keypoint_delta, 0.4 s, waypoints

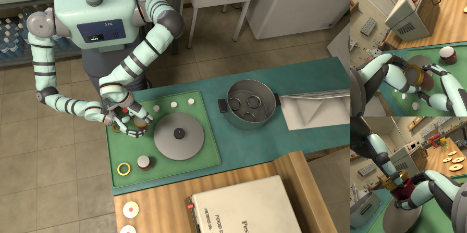R -114 924 358, 94 21 28, 29 0 -96, 52, tips 13 8 105, 18 72 106, 3 73 105. L -110 878 357, 0 100 0, -93 0 38, 51, tips 13 -7 104, 18 -71 106, 3 -71 105. Base. Camera 1085, 3 92 39, 100 -3 0

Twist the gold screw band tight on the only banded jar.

R500500500504499486496499515t502533492i499478496m500486498 L500499500525500512475501489t501480497i499513499m500507499 B500499500
